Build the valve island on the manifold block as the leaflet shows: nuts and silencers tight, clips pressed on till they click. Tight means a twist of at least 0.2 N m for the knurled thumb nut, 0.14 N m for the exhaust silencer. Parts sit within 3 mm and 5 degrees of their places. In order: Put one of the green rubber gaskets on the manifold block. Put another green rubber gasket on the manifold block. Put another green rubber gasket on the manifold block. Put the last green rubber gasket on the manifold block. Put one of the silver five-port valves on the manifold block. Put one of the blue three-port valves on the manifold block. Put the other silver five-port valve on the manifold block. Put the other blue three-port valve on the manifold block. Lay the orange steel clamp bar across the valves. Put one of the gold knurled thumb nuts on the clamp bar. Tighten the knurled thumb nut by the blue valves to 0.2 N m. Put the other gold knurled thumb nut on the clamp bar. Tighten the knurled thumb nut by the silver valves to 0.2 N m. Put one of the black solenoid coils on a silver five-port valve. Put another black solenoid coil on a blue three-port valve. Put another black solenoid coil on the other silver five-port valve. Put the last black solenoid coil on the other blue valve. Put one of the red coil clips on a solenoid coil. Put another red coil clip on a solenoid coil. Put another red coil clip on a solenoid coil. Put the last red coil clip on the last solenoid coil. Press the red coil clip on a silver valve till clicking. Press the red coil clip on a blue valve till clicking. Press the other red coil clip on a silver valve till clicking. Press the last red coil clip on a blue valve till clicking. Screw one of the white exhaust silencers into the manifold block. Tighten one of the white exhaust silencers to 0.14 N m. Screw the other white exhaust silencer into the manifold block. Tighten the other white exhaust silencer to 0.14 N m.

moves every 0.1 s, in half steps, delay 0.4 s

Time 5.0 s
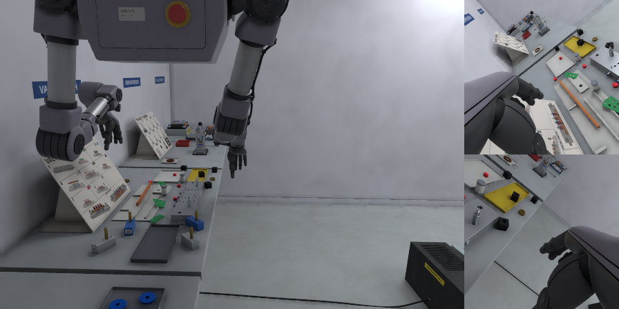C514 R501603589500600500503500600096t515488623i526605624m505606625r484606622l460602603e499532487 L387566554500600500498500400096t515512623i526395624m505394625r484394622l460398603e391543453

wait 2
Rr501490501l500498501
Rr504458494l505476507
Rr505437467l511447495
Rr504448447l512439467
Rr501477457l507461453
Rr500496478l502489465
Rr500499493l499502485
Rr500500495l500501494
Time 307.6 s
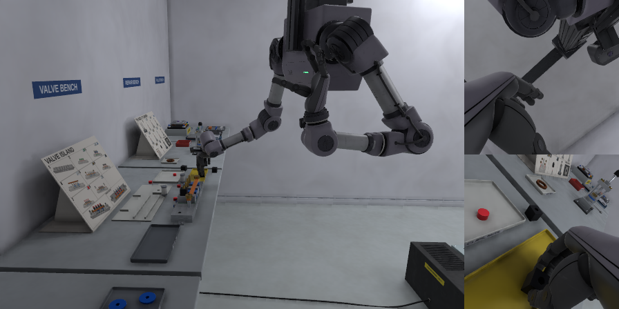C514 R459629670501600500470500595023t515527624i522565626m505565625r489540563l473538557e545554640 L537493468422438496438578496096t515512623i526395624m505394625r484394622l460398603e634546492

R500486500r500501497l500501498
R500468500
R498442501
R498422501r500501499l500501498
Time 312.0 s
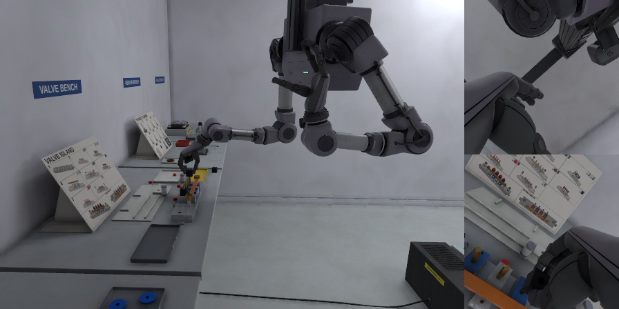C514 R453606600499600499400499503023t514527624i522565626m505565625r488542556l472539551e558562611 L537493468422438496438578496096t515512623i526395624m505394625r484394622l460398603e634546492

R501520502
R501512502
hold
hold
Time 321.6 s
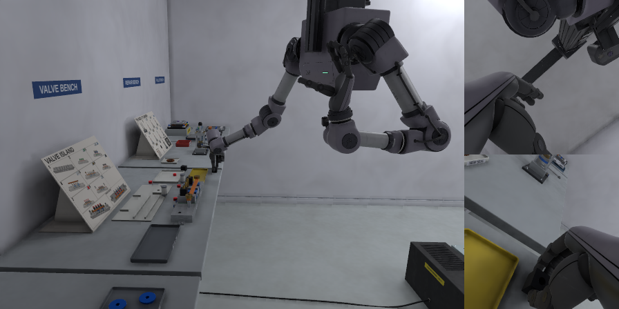C514 R476630695500600500512500599023t515527624i522565625m505565625r489540562l473537556e546550648 L556493477422438496438578496096t515512623i526395624m505394625r484394622l460398603e653546500

R501468502
R501444502t502521494r500501499l500501498
R500422500
R499408498
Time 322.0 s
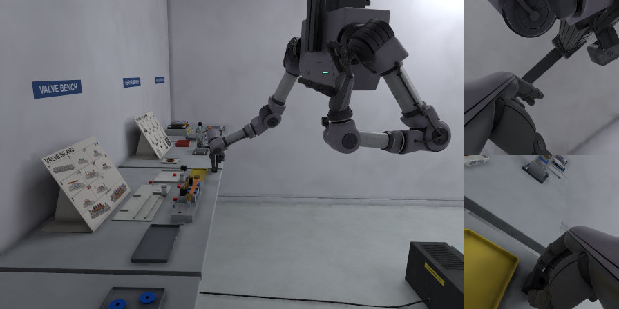C514 R476630695500600500512500599023t515527624i522565626m505565625r489540558l473537554e546550648 L556493477422438496438578496096t515512623i526395624m505394625r484394622l460398603e653546500

R497406495499498498500r500501499l500501499
R494418472499486498500
R487444448499476498500
R485474431499470498500
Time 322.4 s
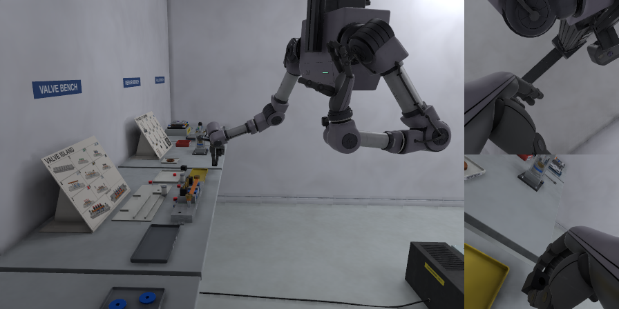C514 R476618695500600500512500599023t514527624i522564625m505565625r488541557l473539552e552548655 L556493477422438496438578496096t515512623i526395624m505394625r484394622l460398603e653546500

R482492421498466501500
R481500419498464501500
R482500421500464500500
R480500422500466500500
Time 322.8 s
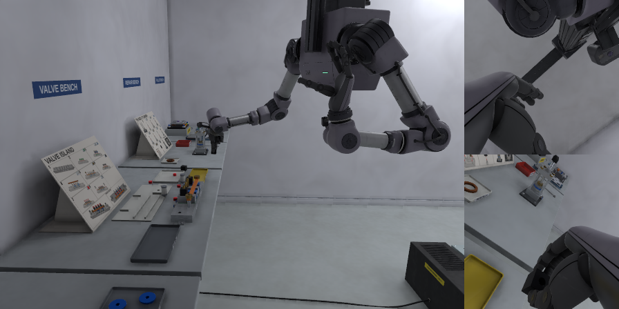C514 R475601689500600500502500600023t514527624i522564625m505565625r488542556l472540551e556544663 L556493477422438496438578496096t515512623i526395624m505394625r484394622l460398603e653546500

R481500419500466500500
R481500419498464501500
R482500421498464501500
R484500425500466500500
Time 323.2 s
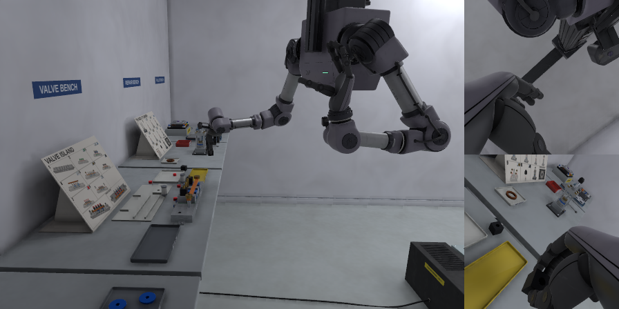C514 R471600672500600500476500597023t514527624i522564625m505565625r488542556l472540551e559550655 L556493477422438496438578496096t515512623i526395624m505394625r484394622l460398603e653546500

R483500423500466500500
R482500421498464501500
R482500421498464501500
R482500421500464500500
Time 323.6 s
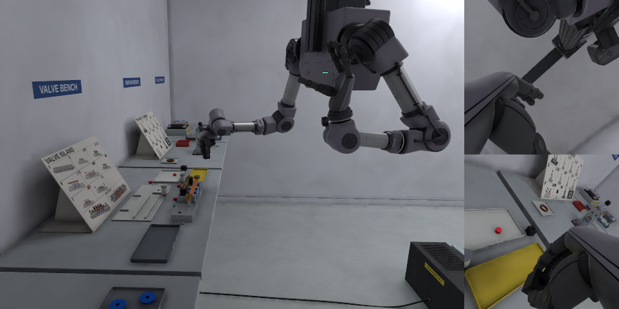C514 R467600654500600500450500587023t514527624i522564625m505565625r488542556l472540551e561556642 L556493477422438496438578496096t515512623i526395624m505394625r484394622l460398603e653546501

R480500422500466500500
R482500421498466501500
R483500423498466501500
R482500421500464500500
